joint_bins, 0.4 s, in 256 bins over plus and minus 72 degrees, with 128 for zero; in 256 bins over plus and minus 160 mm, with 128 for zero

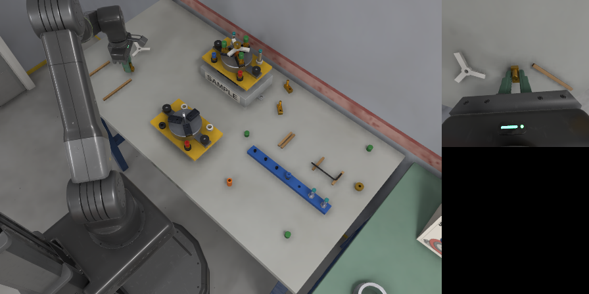R joints -54 56 69 0 55 106, 460 445 25, 0 0 -100, -79 -61 0, 15. Torso joints 487. Base. Camera 34 -464 1068, 35 35 -87, 69 -72 -1

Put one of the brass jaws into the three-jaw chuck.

135 111 146 131 127 140 0 128 128 128 128
